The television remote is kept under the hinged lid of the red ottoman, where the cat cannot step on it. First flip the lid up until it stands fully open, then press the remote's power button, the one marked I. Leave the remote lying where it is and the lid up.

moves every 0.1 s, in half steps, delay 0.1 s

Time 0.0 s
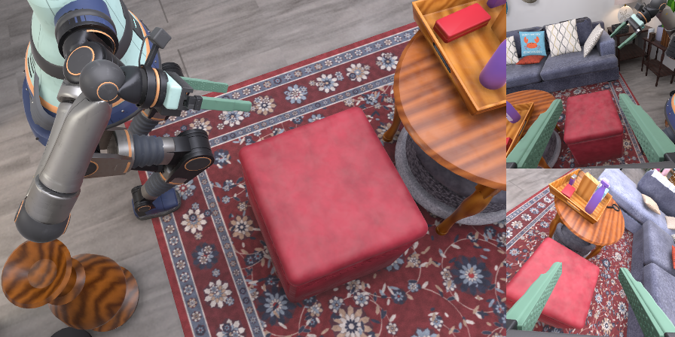C565 R482666363579556523552458426080e395677311 L478644492529534410404507472080e415678551

hold
R500504500 L500504500
R500516500e500516500 L500516500e500516500
R500530500e502532499 L500530500e500532500
R500544500e500544500 L500544500e500544500
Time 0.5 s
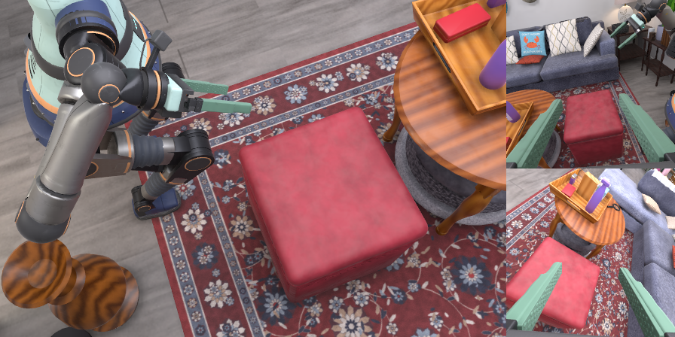C565 R482669363579556523552458426080e394680312 L478647492529534410404507472080e415682551

R500550500e495548503 L500550500e498548501
R500548500e492542502 L500548500e496544502
R500544500e496542500 L500544500e498544501
R500544500e500544500 L500544500e500544500
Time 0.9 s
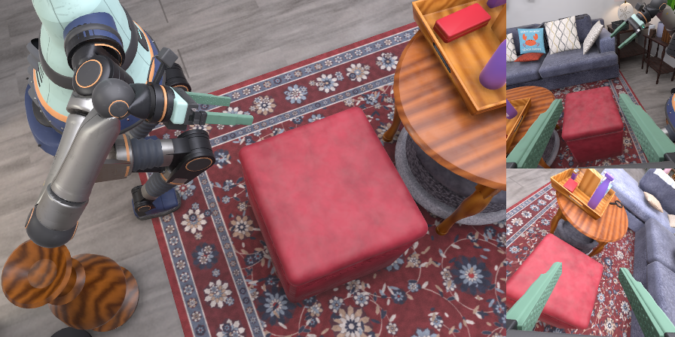C565 R482680363579556523552458426080e393690312 L478658492529534410404507472080e415691551

R500542500e502544499 L500542500e502542499
R500542500e500542500 L500542500e500542500
R500542500e500542500 L500542500e500542500
R500542500e500540500 L500542500e500542500
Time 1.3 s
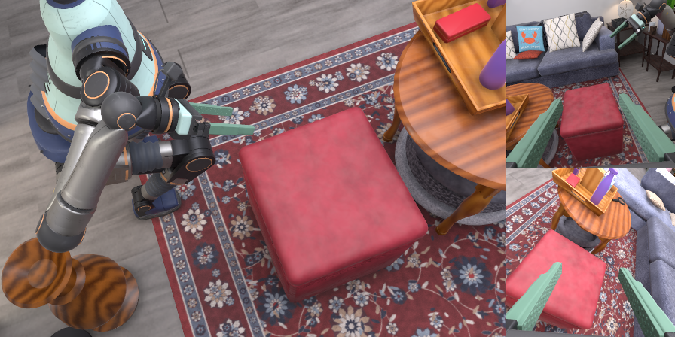C565 R482689363579556524552458426080e393699312 L478667492529534410404507472080e415701551

R500536500e506540499 L500536500e502538499
R500522500e512530496 L500522500e505526497
R500510500e508512498 L500510500
Re502502499
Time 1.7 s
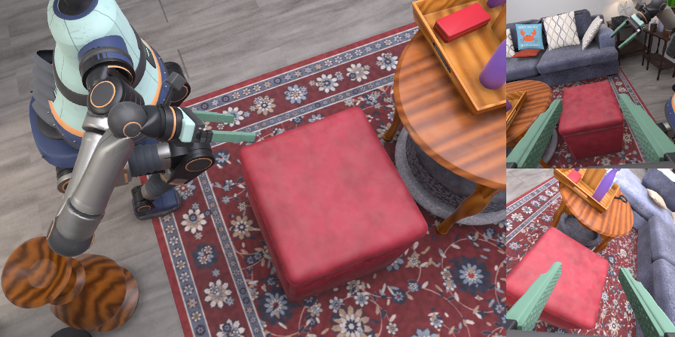C565 R482694363579556523552458426080e395706311 L478672492529534410404507472080e415707550

hold
hold
hold
R525504505503504505500 L500500500
R552506510504508512500
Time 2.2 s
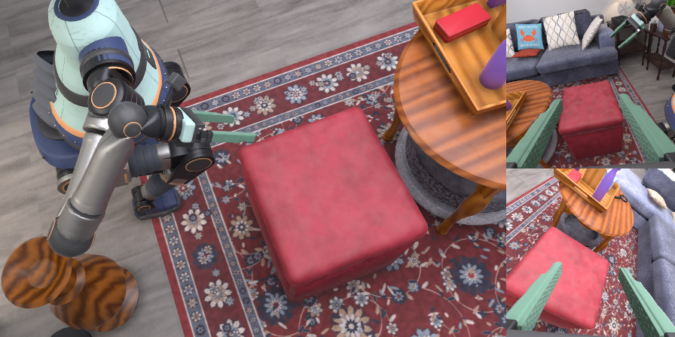C565 R484694364579557523552459425080e397704311 L478672492529534410404507472080e415707550

R576512518504512518500
R588518523506516521500
R588530537505520520500
R577542546503524514500
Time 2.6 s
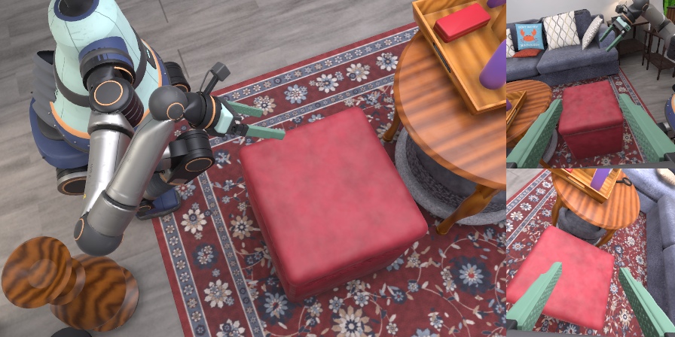C565 R502699369571568517549469418080e421694310 L478672492529534410404507472080e415707550

R564552555503528510500
R550558560502528508500
R538564563500528504500
R530568565499528503460e605524562
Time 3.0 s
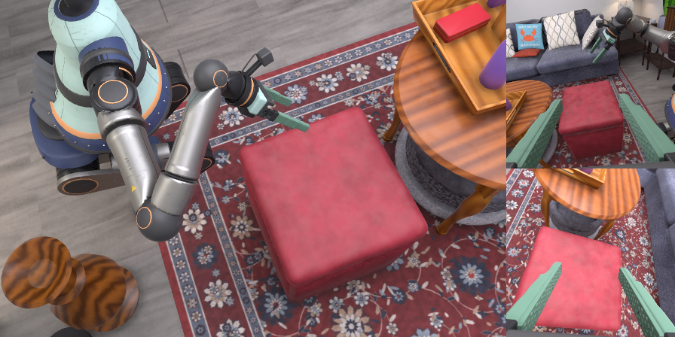C565 R513712381569573504533473410080e448697319 L478672492529534410404507472080e415707550

R523572564501528502460e591528566
R519574564501528502460e582532571
R512578564500528500460
R507578564501528497460
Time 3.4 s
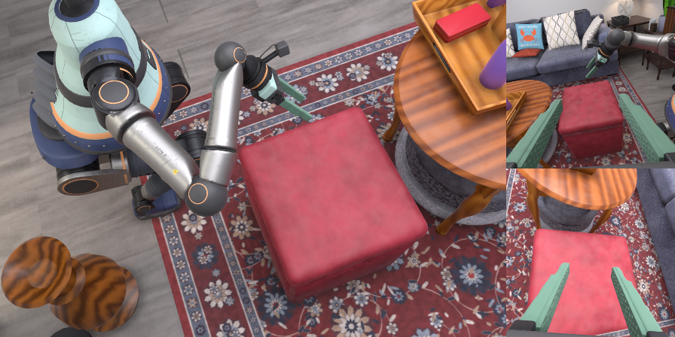C565 R518728395567574490514473405050e467704334 L478672492529534410404507472080e416707550

R504582563501528497460e555524578
R502582562501528497460e549506580
R501578560501526497500e543498581
R498580559501526497500e538498590
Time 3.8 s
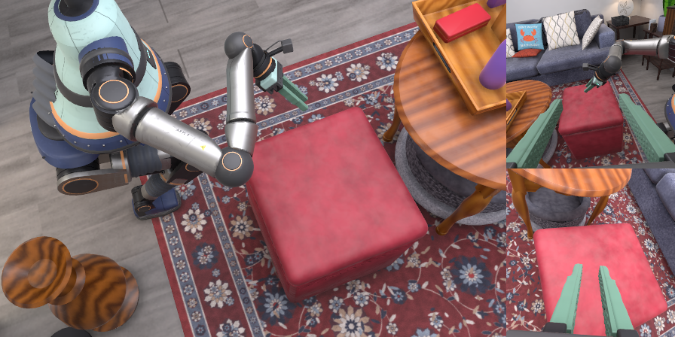C565 R518745408565572476494473404014e478707352 L478672492529534410404507472080e415707550

R496580560500526496500e534496595
R492582560502526495500e527498598
R487584558502526495500e519502605
R484580557501526493500e511502606
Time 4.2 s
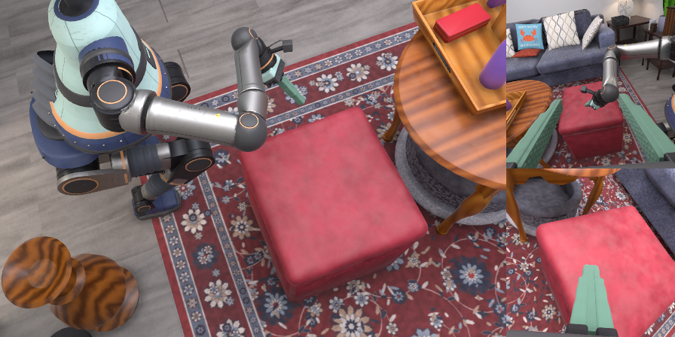C565 R517763421561570463474474407000e484707373 L478672492529534410404507472080e415707550

R481582556501526493500e501508614
R476582555501528493500e490514619
R475584548500528491500e479524611
R478588540500526491500e470544596
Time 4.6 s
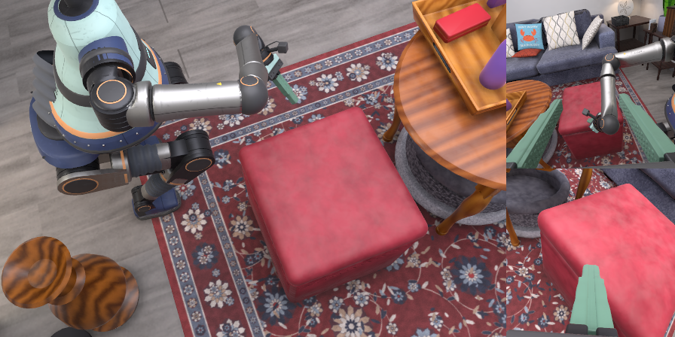C565 R513781432557565450453476415000e483710398 L478672492529534410404507472080e415707550

R485594523497516490500
R493598508492508488500
R500600496489502487500
R503600487488500486500
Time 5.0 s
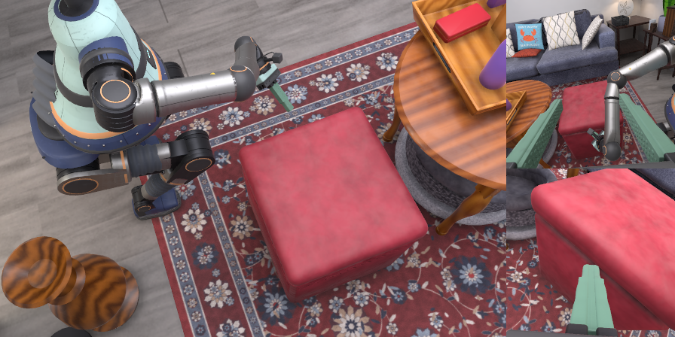C565 R511802435558557442444476421000e473725412 L478672492529534410404507472080e415707550

R508598476489498487500
R512594470490498489500
R510570470492498493500
R506544477
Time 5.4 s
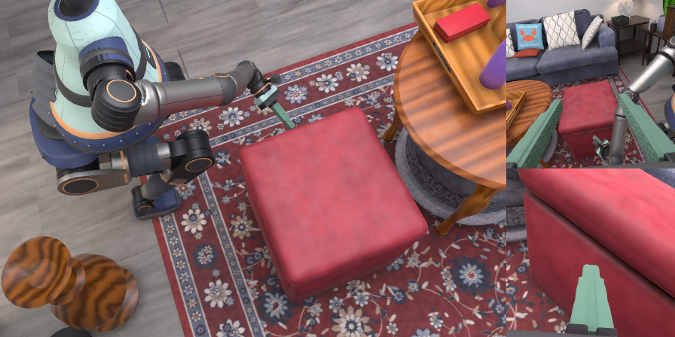C565 R513820429562548438442474422000e459741419 L478672492529534410404507472080e415707550

R505518488499500498500
R503506496
hold
hold
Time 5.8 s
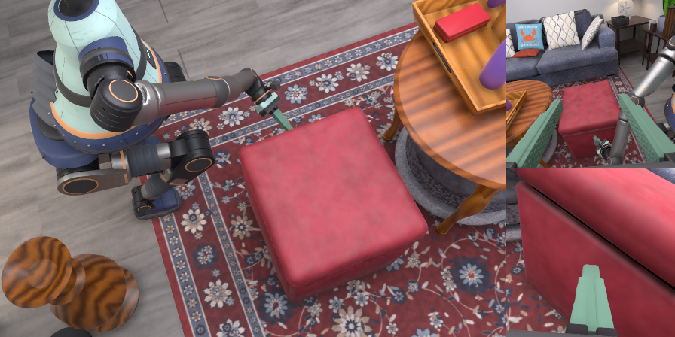C565 R514823428563547438442474422000e457743420 L478672492529534410404507472080e415707550

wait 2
R501500497
R504502494
R504502491
R504500489
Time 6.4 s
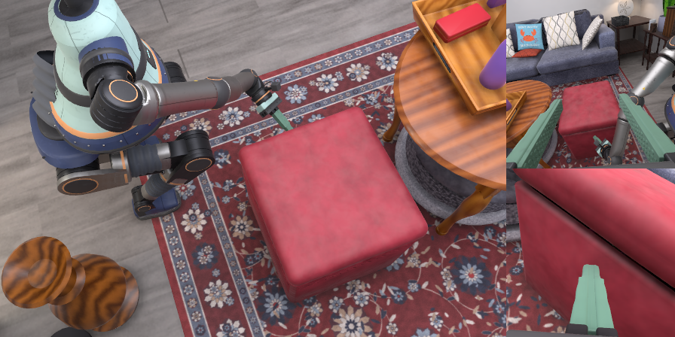C565 R514823427563547438442474422000e458743419 L478672492529534410404507472080e415707550

R504498489
R506500490
R504500491
R504500489
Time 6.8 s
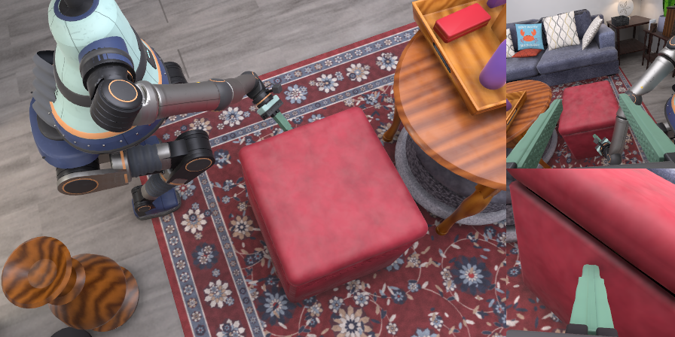C565 R515823425563547438442474422000e460743417 L478672492529534410404507472080e415707550

R504500489
R500500500
hold
hold
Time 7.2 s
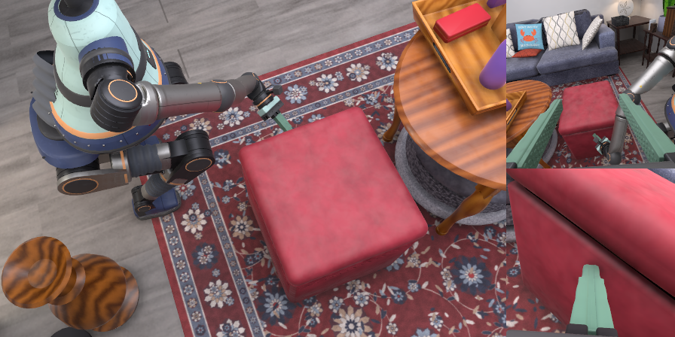C565 R515823424563547438442474422000e460742416 L478672492529534410404507472080e415707550

hold
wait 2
R502486499
R501470497
R504466498
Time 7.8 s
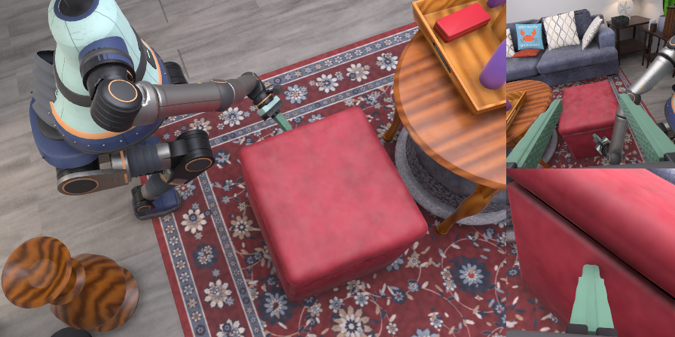C565 R515821424563547438442474422000e464740414 L478672492529534410404507472080e415707550

R503470496
R503470496
R504466496
R505464493
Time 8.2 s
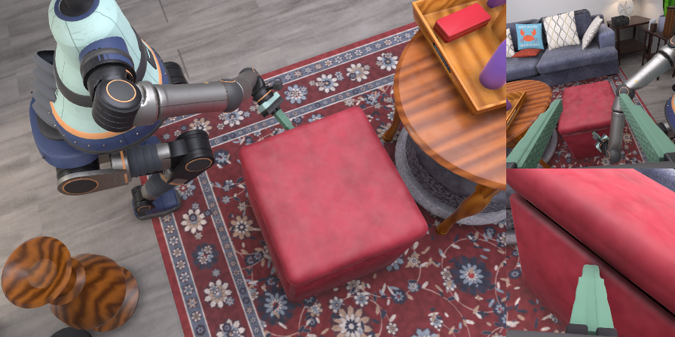C565 R515816424562548439443475422000e469735411 L478672492529534410404507472080e415707550

R507466487496500497500
R507476487
hold
hold
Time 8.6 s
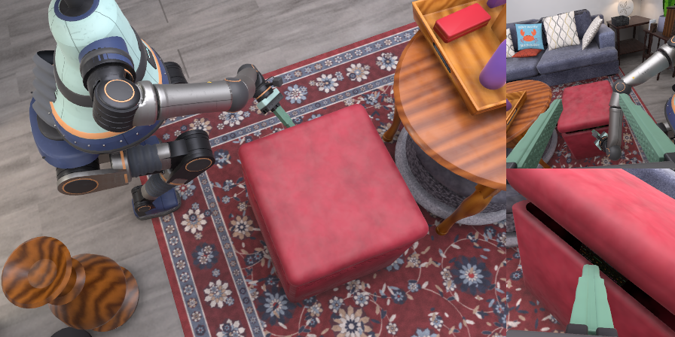C565 R515812424563549439444474421000e471732410 L478672492529534410404507472080e415707550

R510474479487502487500
R513454471479502477500
R518434460478504478500
R521420449483504484500
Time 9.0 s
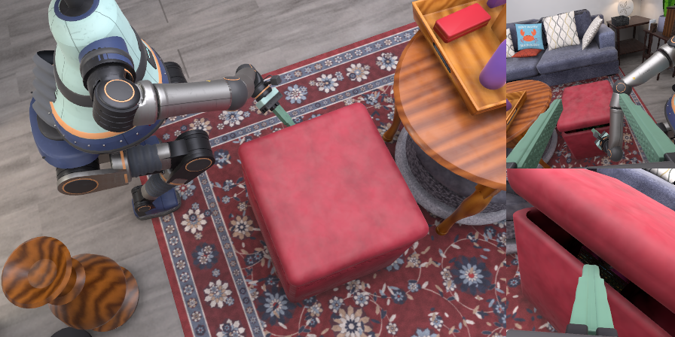C565 R515806423567539437442474423000e471731411 L478672492529534410404507472080e415707550

R526408445490504489500
R527398446496506491500
R526392449500506491500
R524390450501504493500
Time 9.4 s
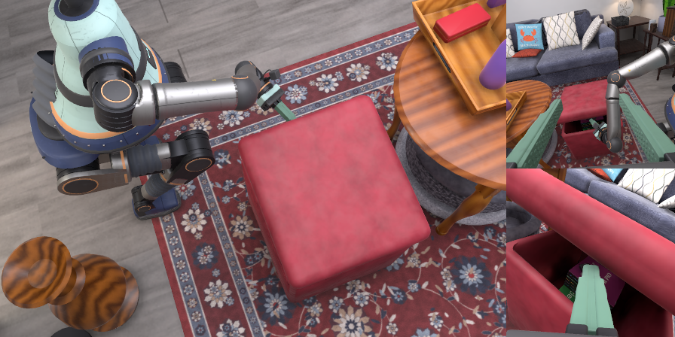C565 R518788415568532434439474425000e481718400 L478672492529534410404507472080e415707550

R526396449502504495500
R528398444504504496500
R529400441504504496500
R529402438504504494500e507422429 Le502500499
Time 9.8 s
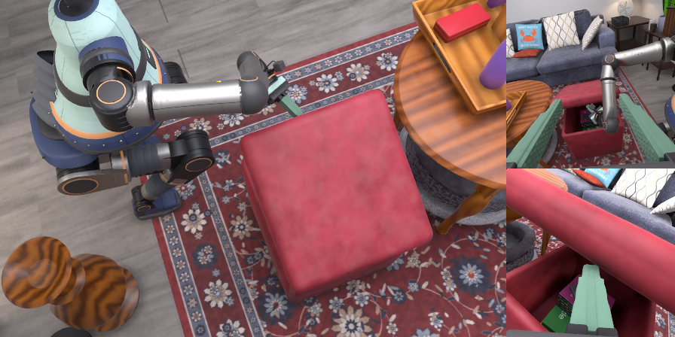C565 R522766405568534434438479425000e485701386 L478672492529534410404507472080e415707550

R530406436504504494500
R533408432504504496500
R534414429505504497500
R534416425505502497500
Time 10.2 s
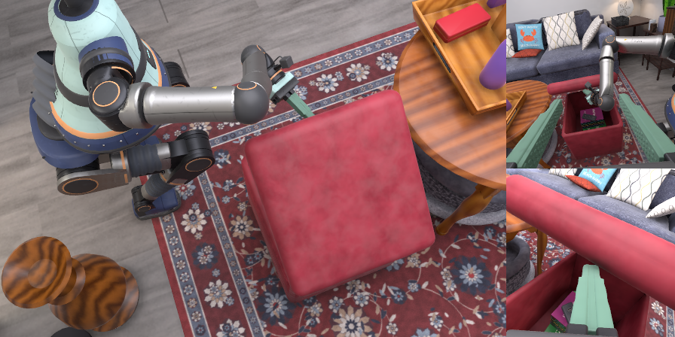C565 R527747393567535434435483426000e484687370 L478672492529534410404507472080e416707550

R535422422507502496500
R536426419507502496500
R538430416506504499500e457464419
R539434413506504499500
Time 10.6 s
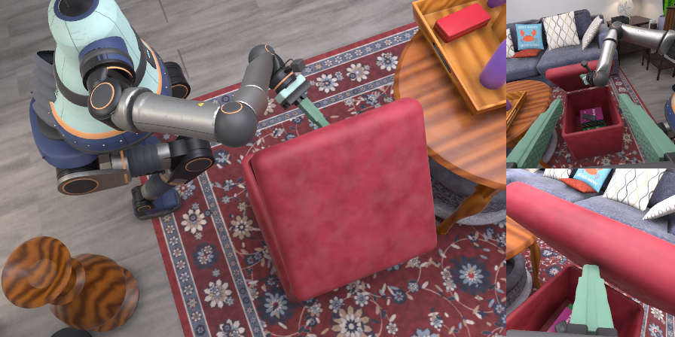C565 R533732377566538435434488426000e476679351 L478672492529534410404507472080e415707550

R538440411506502499500
R538444410506502499500
R538450407507502501500
R538454407507502501500
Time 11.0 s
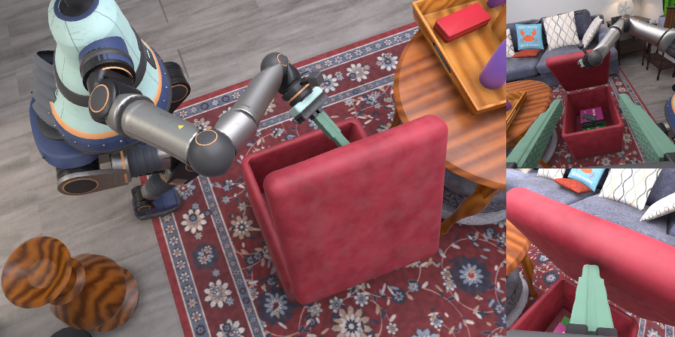C565 R541720358564543436432492427000e465678336 L478672492529534410404507472080e415707550

R537462408507502501500
R538468405507504501500
R538474402508504503500
R538480405508502503500
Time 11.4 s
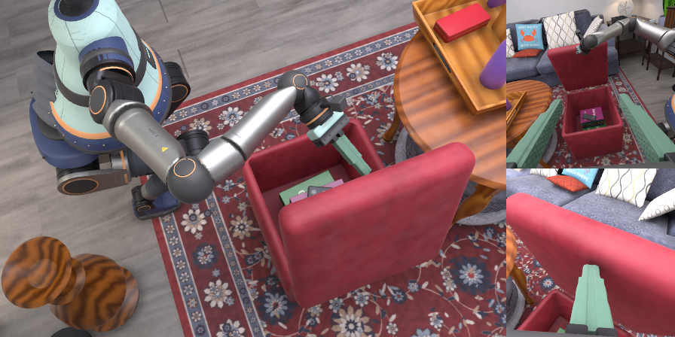C565 R549712338562548438431496428000e458682327 L478672492529534410404507472080e415707550

R533486410508502503500
R531492419508502503500
R528498430506500504500
R524502441506500504500
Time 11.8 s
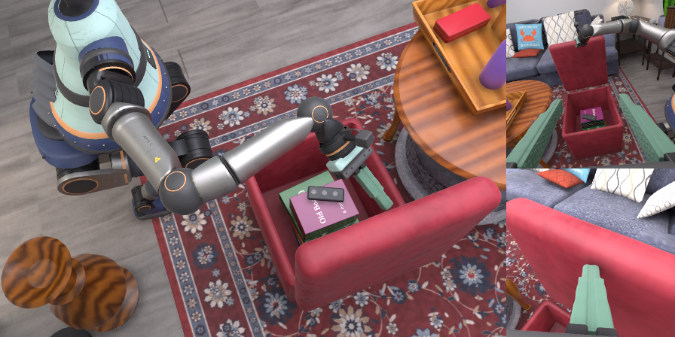C565 R556710319560553440430499428000e455684325 L478672492529534410404507472080e415707550

R520502450
R519502457504500503500
R516504461504500503500
R513504469504502503500
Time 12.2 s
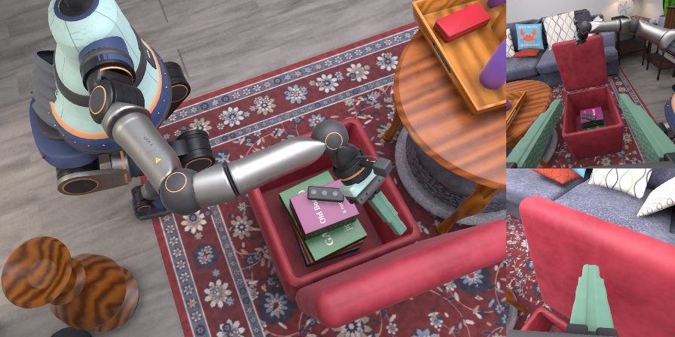C565 R560710308559556442430499429000e456684326 L478672492529534410404507472080e415707550

R507502483503502501500
R502500495
hold
hold
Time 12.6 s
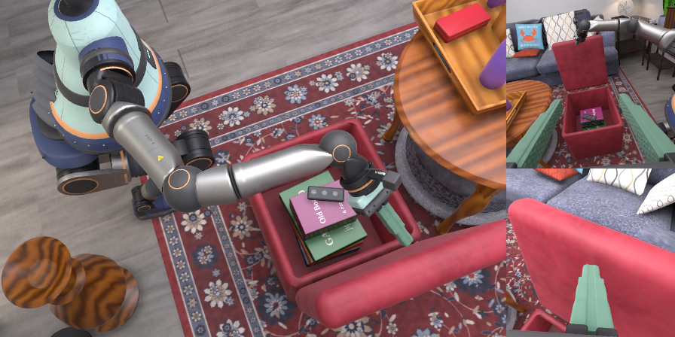C565 R561710305558558442429500429000e457684326 L478672492529534410404507472080e415707550

R490516516500498500500
R477534534501496502500
R464552549501496502500
R460560558502494504500
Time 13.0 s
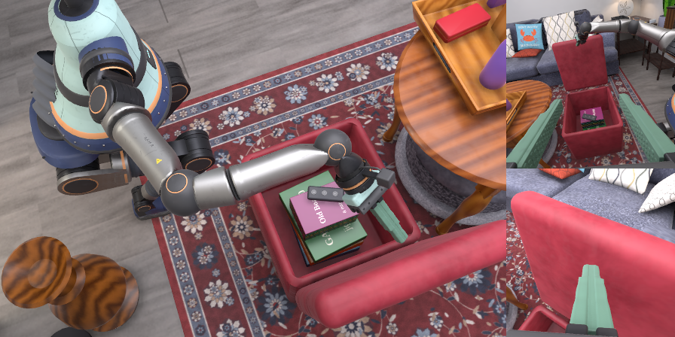C565 R558715310559558444431500428000e454687323 L478672492529534410404507472080e416707550

R455566563502494504500
R454566565502494504500
R456566564504494503500
R457566562504496504500
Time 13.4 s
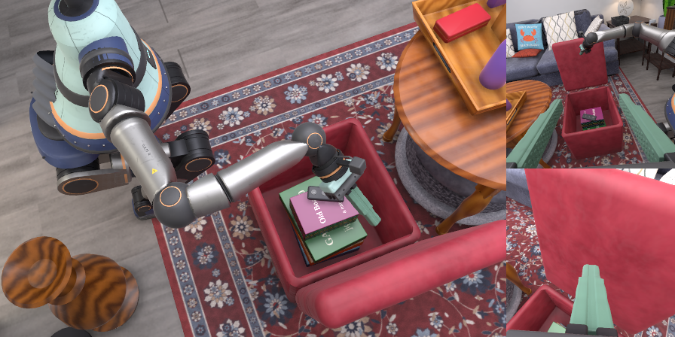C565 R548729324560560447434499425000e450692320 L478672492529534410404507472080e416707550

R456566564503496505500
R456566564502494504500
R456566564502494504500
R455568563502494504500
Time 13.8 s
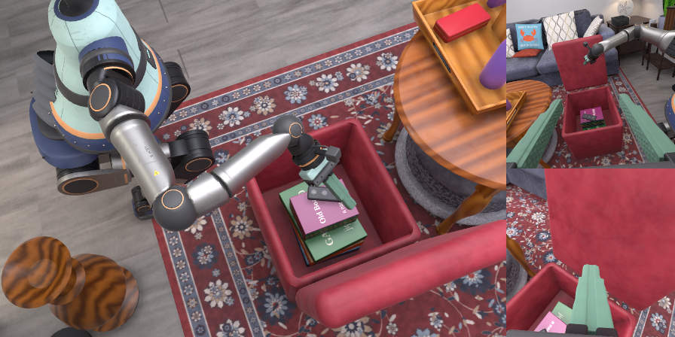C565 R539744338561563451437500422000e451694320 L478672492529534410404507472080e416707550

R457568566502494504500
R457566566504494504500
R456566564504494504500
R456566564502494504500
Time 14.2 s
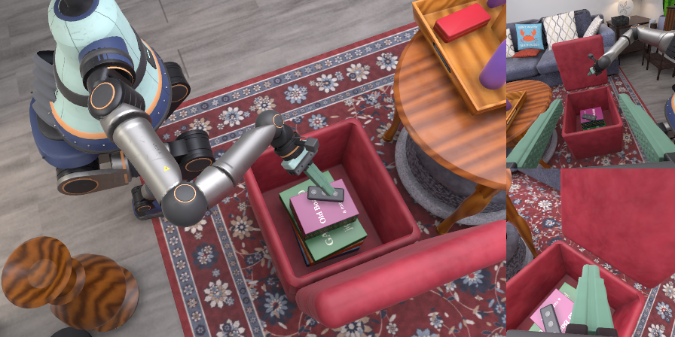C565 R529758352561565455441500419000e456695324 L478672492529534410404507472080e416707550

R455568567502492504500
R457566566504492504500
R456566564504494504500
R455566567502494504500e549518554
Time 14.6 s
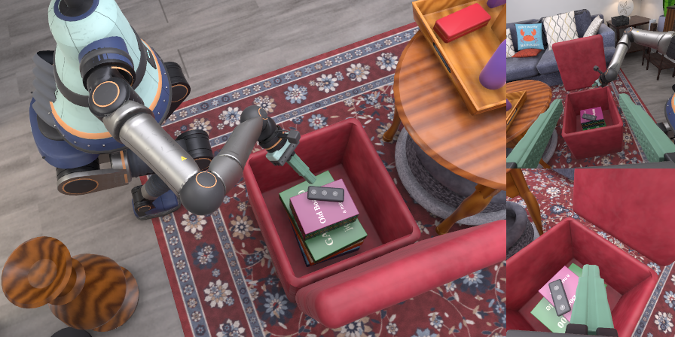C565 R520773366561568459445500417000e466698332 L478672492529534410404507472080e416707550

R454566565502494504500e548522561
R456566564504494504500e542528562
R456566564504494504500
R456564564502494504500
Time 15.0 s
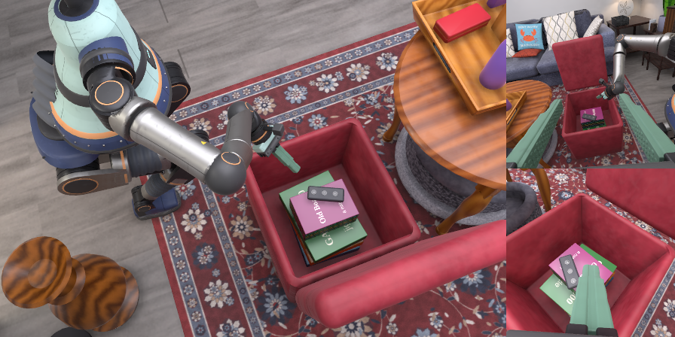C565 R510787380561570463449500414000e475705346 L478672492529534410404507472080e416707550

R464552554502496504500
R474538538502496504500
R487518520
R495506507
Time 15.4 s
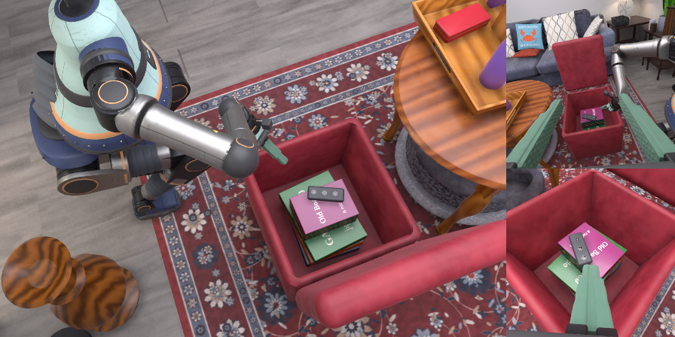C565 R503797390561572466451499413000e479711355 L478672492529534410404507472080e416707550

hold
hold
R519518493503500501500
R538536486504500504500
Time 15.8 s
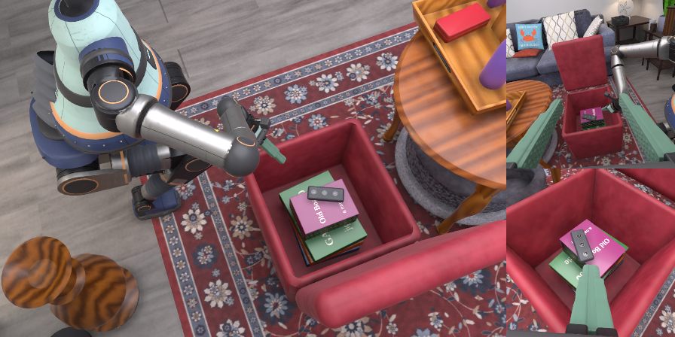C565 R503798391560572466452500412000e478712355 L478672492529534410404507472080e416707550

R548550480504500507500
R555556479504500509500e497506499
R556562479504500509500e499508503
R556560479506500508500e499516507
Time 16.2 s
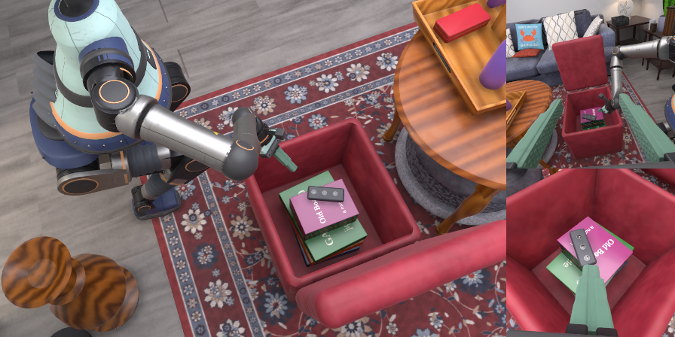C565 R514809386557576468451500413000e478714354 L478672492529534410404507472080e415707550

R554566478507500510500e499522512
R551566481506500508500
R539570485503500505500
R530572487
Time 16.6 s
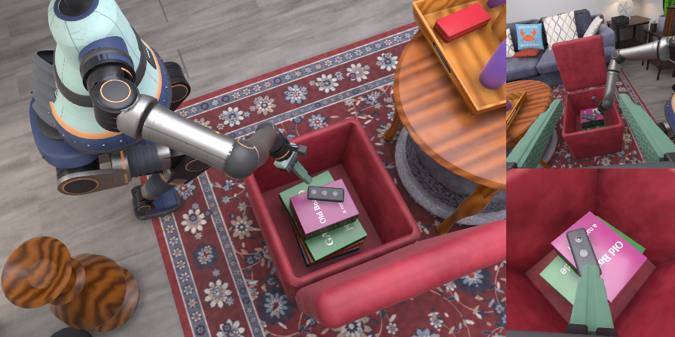C565 R525823381552580471451500413000e478720359 L478672492529534410404507472080e415707550

R518560491
R509538496502500499500
R504518500
hold
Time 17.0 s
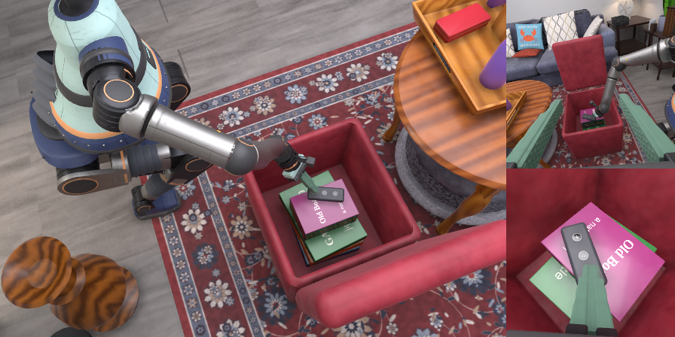C565 R529834380551581471451500413000e476727363 L478672492529534410404507472080e415707550

hold
hold
R499500498
R499504498
R499508498498500501500
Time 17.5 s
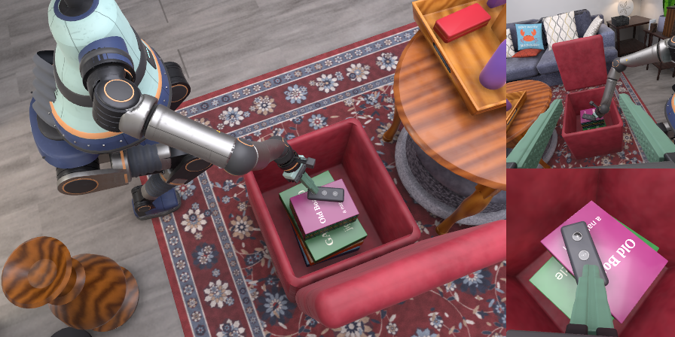C565 R529835379552581472451501413000e476727363 L478672492529534410404507472080e415707550

R500510500
R499510498
R499512498
R500500500
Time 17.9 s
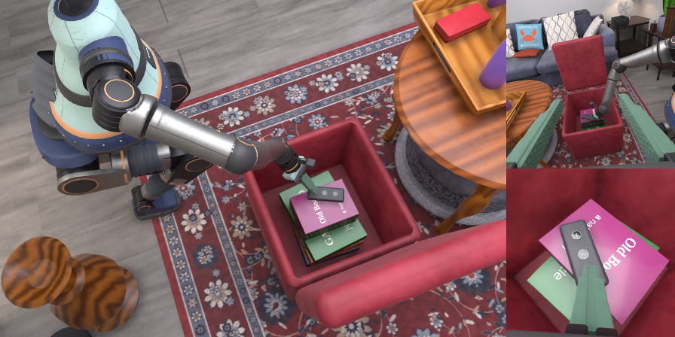C565 R529836380552580471451500413000e476728364 L478672492529534410404507472080e415707550

hold
hold
hold
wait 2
R496486500
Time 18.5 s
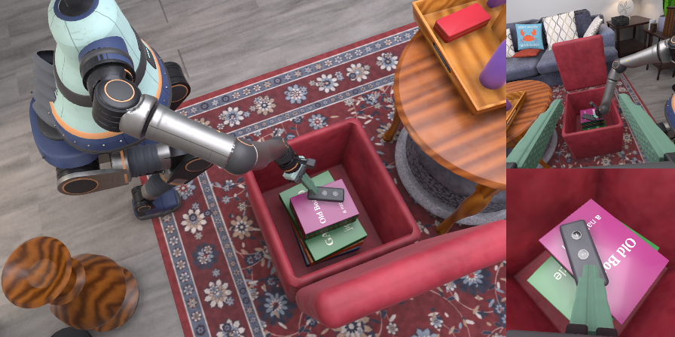C565 R529835379551581471451500413000e476728364 L478672492529534410404507472080e415707550

R494472501
R500478500
R501492502
hold
